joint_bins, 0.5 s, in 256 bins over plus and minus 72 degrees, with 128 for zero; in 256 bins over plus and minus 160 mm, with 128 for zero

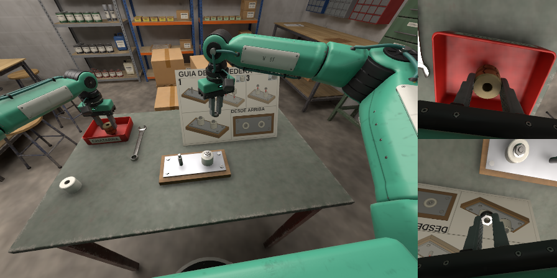R joints 106 28 -94 93 -76 93 -135, 602 -96 166, 0 0 -100, -33 94 0, 16. L joints 91 43 -91 70 90 -89 27, 721 361 46, 1 0 -100, 0 100 0, 40. Torso joints 556. Base. Camera 138 -10 490, 70 -10 -70, -13 -99 0

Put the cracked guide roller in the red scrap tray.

128 128 128 128 128 128 128 0 128 128 126 128 129 131 128 1 129 128 128 128
